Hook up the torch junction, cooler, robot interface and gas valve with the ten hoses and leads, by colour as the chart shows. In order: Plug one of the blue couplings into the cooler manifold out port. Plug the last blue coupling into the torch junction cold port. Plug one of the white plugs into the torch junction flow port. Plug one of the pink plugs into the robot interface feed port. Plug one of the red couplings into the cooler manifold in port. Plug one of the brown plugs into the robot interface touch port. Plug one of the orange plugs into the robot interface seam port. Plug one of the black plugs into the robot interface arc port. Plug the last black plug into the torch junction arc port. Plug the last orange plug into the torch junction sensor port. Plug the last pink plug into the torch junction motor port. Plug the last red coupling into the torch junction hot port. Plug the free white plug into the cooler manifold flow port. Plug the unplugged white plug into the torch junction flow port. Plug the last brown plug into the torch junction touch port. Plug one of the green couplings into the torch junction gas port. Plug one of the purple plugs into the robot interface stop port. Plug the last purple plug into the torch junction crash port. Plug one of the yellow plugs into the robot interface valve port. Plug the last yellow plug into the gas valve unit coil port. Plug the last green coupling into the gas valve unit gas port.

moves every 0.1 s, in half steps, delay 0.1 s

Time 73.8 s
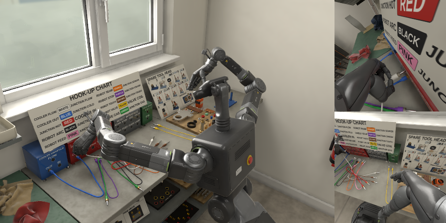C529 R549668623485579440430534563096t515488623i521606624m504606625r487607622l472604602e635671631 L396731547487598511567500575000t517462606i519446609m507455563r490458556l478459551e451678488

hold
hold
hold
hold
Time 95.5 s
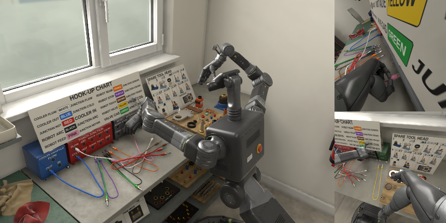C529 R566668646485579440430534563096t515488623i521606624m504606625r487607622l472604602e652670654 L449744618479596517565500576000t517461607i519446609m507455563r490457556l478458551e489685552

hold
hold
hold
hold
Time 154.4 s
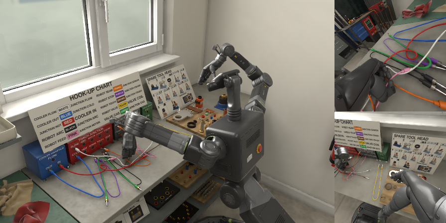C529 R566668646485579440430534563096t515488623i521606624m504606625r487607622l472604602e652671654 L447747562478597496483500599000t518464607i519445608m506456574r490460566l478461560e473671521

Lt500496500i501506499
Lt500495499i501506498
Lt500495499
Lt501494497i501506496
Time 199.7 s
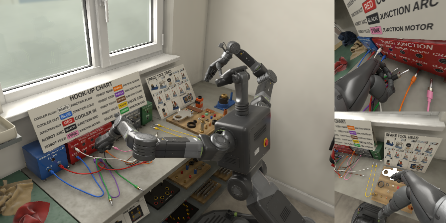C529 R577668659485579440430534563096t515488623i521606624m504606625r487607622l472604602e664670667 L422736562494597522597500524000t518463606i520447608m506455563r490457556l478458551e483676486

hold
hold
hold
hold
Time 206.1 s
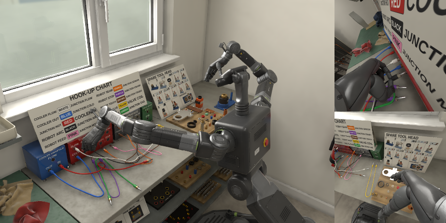C529 R578668659485579440430534563096t515488623i521606624m504606625r487607622l472604602e664670667 L405732557487599511562499578000t517463606i519447609m506454562r490457556l478458551e480675513

Lt503479486i504520485
Lt504476483i505522482
Lt505474481i506523479
Lt505473480i506524478
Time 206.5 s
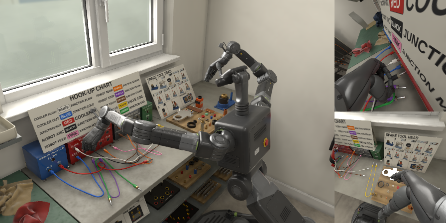C529 R578668659485579440430534563096t515488623i521606624m504606625r487607622l472604602e664670667 L405732557487598511562500578000t517463606i519447609m506454562r490457556l478458551e480675513

hold
hold
hold
hold
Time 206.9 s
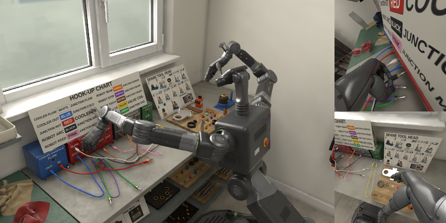C529 R578668659485579440430534563096t515488623i521606624m504606625r487607622l472604602e664670667 L405732558487598511562500578000t517462607i519447609m506454562r490457556l478458551e480675513

hold
hold
hold
hold
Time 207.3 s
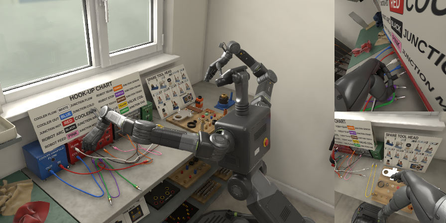C529 R578668659485579440430534563096t515488623i521606624m504606625r487607622l472604602e664670667 L405732558487598511562500578000t517462607i519447609m506454562r490457556l478458551e480675513

hold
L496496499500498502500
L492496502
L489496505502500501500
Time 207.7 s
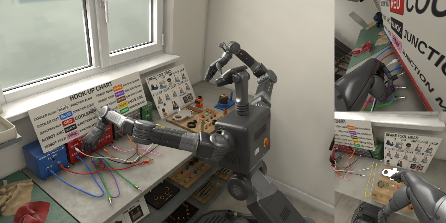C529 R578668659485579440430534563096t515488623i521606624m504606625r487607622l472604602e664670667 L404732557486598511562500579000t517462607i519447609m506454562r490457556l478458551e480675513

L488496509502500501500
L487496513503500503500
L485496516
L487496513
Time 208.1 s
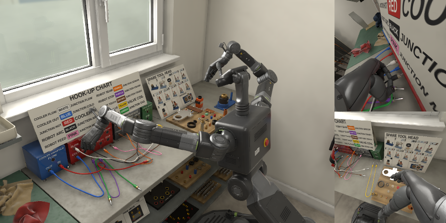C529 R578668659485579440430534563096t515488623i521606624m504606625r487607622l472604602e664670667 L403731559485598512562500579000t517462607i519447609m506454562r490457556l478458551e480676516

L485496514
hold
L486496512
hold
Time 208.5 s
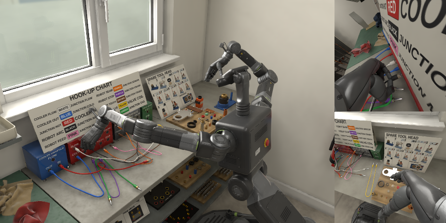C529 R578668659485579441430534563096t515488623i521606624m504606625r487607622l472604602e664670667 L402731559485598512561500579000t516462607i519447609m506454562r490457556l478458551e480676517

hold
hold
L491496506
L487498507
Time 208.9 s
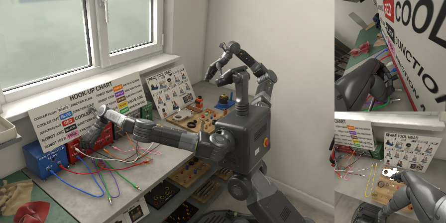C529 R578668659485579440430534563096t515488623i521606624m504606625r487607622l472604602e664670667 L401731560485598512562500579000t517462607i519447609m506454562r490457556l478458551e480677519

L485498508
hold
L490498502
L494498499
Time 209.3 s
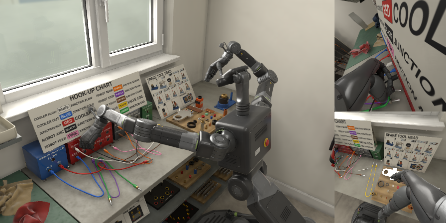C529 R578668659485579440430534563096t515488623i521606624m504606625r487607622l472604602e664670667 L401731561485598512562500579000t516462607i519447609m506454562r490457556l478458551e480677520

L497498497
L502498493
hold
hold
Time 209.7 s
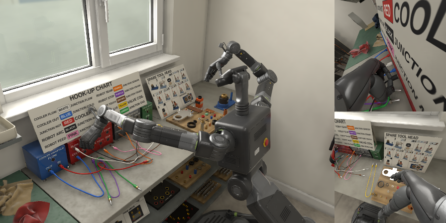C529 R578668660485579440430534563096t515488623i521606624m504606625r487607622l472604602e664670667 L401731561485598512562500578000t517462607i519447609m506454562r490457556l478458551e480677519

hold
L499498496
Lt504480486i504518485m500501503r500501502l500501501
L497500497t502495496i501503495m500500504r500501504l501501502
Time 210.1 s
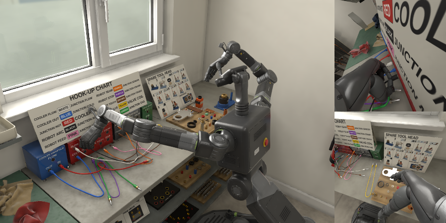C529 R578668660485579440430534563096t515488623i521606624m504606625r487607622l472604602e664670667 L401731561485598512562500578000t517462607i519447609m506454563r490457556l478458551e480677518

Lt501506500i499491499m500501510r500504507l501502507
Lt501508501i499489499m500501505r500502508l500502505
L499498496t500509502i498488501m500500503l500501503
L501490498t501507501i499495501m500500502l500500502
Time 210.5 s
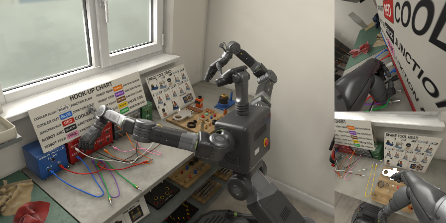C529 R578668659485579440430534563096t515488623i521606624m504606625r487607622l472604602e664670667 L400731560485598512562500579005t517468607i518439607m506456571r490460564l478461557e480677518

L505478497t501503499i500499500m500501504
L516462490500502500500t500499499m500501504r500500501
L531452484500504502500i500501500m500500502l500500501
L551452488502506501500t500498500
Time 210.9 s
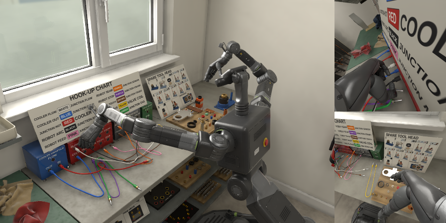C529 R577668659485579440430534562096t515488623i521606624m504606625r487607622l472604602e664670667 L402727559485598512563500578010t518472606i518435608m506457574r490460566l478460558e480675517

L568462500502508501500
L582480526502510500500t500499500l501500501
L588498549500510500500e508480492
L583514562500510500500
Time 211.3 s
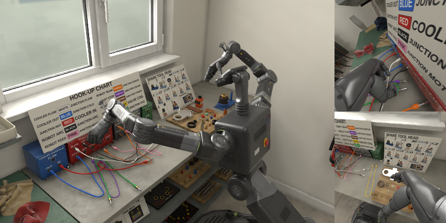C529 R578668659485579440430534563096t515488623i521606624m504606625r487607622l472604602e664670667 L415721561484598515567500574009t518470607i518436608m506456574r490460566l479461559e481669506

L572518561500508502500
L551520541502506500500
L532514523502504500500
L516508508
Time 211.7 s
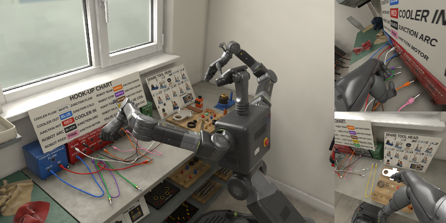C529 R578668660485579440430534562096t515488623i521606624m504606625r487607622l472604602e664670667 L428725572484597516570500571008t518470607i518436608m506456574r490460566l479461560e482667509

L509502504
hold
hold
hold
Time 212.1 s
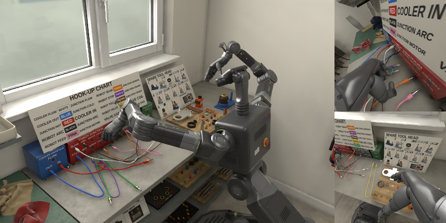C529 R578668659485579440430534563096t515488623i521606624m504606625r487607622l472604602e664670667 L429725573484597516571500571008t518470607i518436608m506456574r490460566l479461560e482668509

L498510499
L494522501
L487544505
L483558506
L479570507
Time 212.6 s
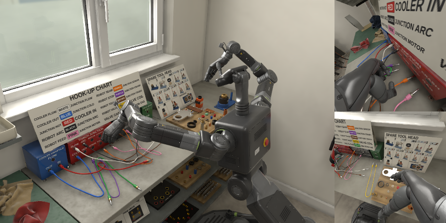C529 R578668659485579440430534563096t515488623i521606624m504606625r487607622l472604602e664670667 L428730574484597516571500571008t518470607i518436608m506456574r490460566l479461560e481670511

L480568509
L483564508
L489556505
L494544501
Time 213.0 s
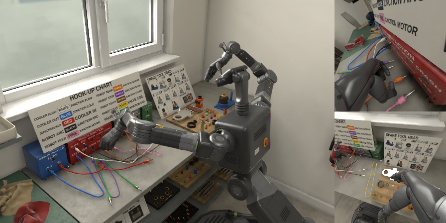C529 R577668659485579440430534563096t515488623i521606624m504606625r487607622l472604602e664670667 L424742575484597516571500571008t518470607i518436608m506456574r490460566l479461560e480677515

L498534499
L500522498
L501514498
hold
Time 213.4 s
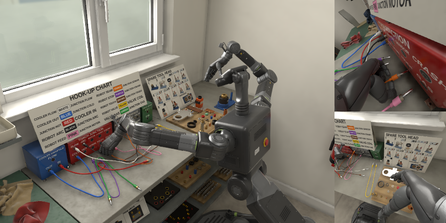C529 R578668659485579440430534563096t515488623i521606624m504606625r487607622l472604602e664670667 L423751576484597516571500571008t518470607i518436608m506456574r490460566l479461560e479681517

hold
L501500498
hold
Li500501500
L500498498t500496500i501505500
L500494498
Li501505500
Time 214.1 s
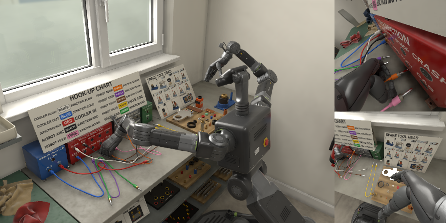C529 R578668659485579440430534563096t515488623i521606624m504606625r487607622l472604602e664670667 L423752576484597516571500571007t518469606i518437608m506456574r490460566l479461560e479681517

Lt500498500i500505500
L501496498t500498500i500505500
Li500505500
Lt500498500i501505500
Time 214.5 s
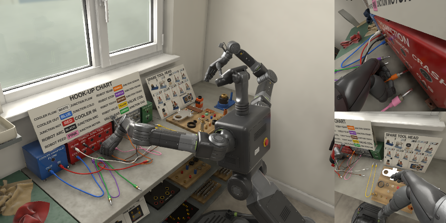C529 R578668659485579440430534563096t515488623i521606624m504606625r487607622l472604602e664670667 L423751576484597516571500571000t518465606i518443608m506456574r490460566l479461560e479681517

Lt500497497i501505497r500500499
L505494495t502486491i503513490m500500497r500500497l500500498
L512488489t503477483i505520482
L518470481t504475483i506523482m500500497r500500497l501500497
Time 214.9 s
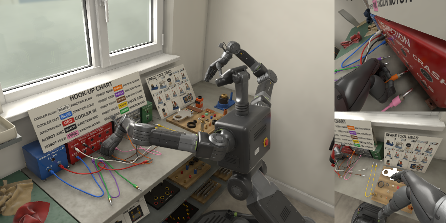C529 R578668659485579440430534563096t515488623i521606624m504606625r487607622l472604602e664670667 L423751576484597516571500571000t518464605i519447607m506456574r490460565l479460559e479680517

L522448478m500500497r500500497e503468470
L523432476t503478485i505521484m500500497r500500497l501500498e506460466
L525432475t502480488i504519486m500500497r500500497l500500498
L520448479t502481489i504518487m500500497r500500497l500500498
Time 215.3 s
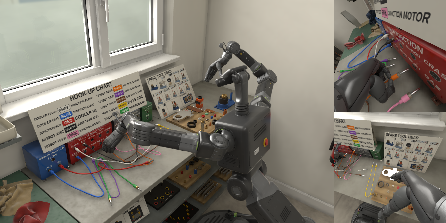C529 R578668659485579440430534563096t515488623i521606624m504606625r487607622l472604602e664670667 L427743572484597516571500571000t518463605i519447608m507456569r490460562l479460556e480675511

L512472489m500500497l500500498
Lt503481488m500500497r500499497l500499498
hold
Li504519486m500500497l500499498
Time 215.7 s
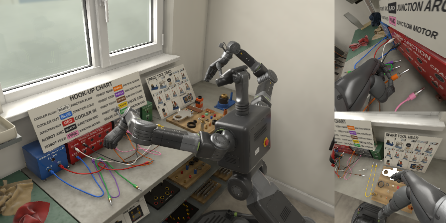C529 R578668659485579440430534563096t515488623i521606624m504606625r487607622l472604602e664670667 L430736570484597516571500571000t518462606i519447608m507456566r490460559l479460553e481672507

Lt502483489i504517488m500499498r500499498l500499498
Lt502487493i503513492m500499498
Lr499499499l500499499
Lr499498499
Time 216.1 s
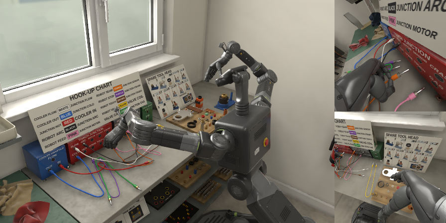C529 R578668659485579440430534563096t515488623i521606624m504606625r487607622l472604602e664670667 L430736570484597516571500571000t518462606i519447608m507455563r490459556l478459551e481672507

Li503513491
hold
hold
hold
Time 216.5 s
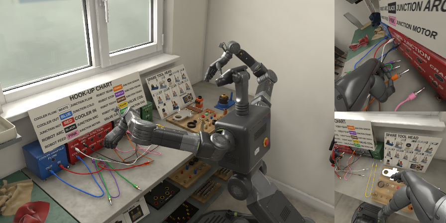C529 R578668659485579440430534563096t515488623i521606624m504606625r487607622l472604602e664670667 L430736570484597516571500571000t518463606i519447609m507455563r490457555l478458551e481672507

hold
hold
hold
hold
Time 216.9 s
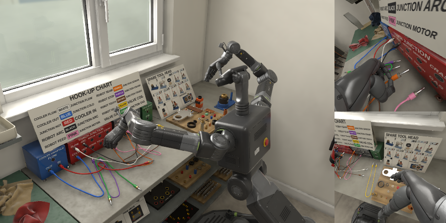C529 R578668659485579440430534563096t515488623i521606624m504606625r487607622l472604602e664670667 L430736570484597516571500571000t518463606i519447609m507455563r490457555l478458551e481672507

hold
hold
hold
hold
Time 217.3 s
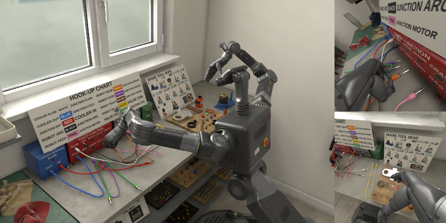C529 R578668659485579440430534563096t515488623i521606624m504606625r487607622l472604602e664670667 L430736570484597516571500571000t518463606i519447608m507455563r490457555l478458551e481672507

hold
hold
L501496498
L505484495500498498500
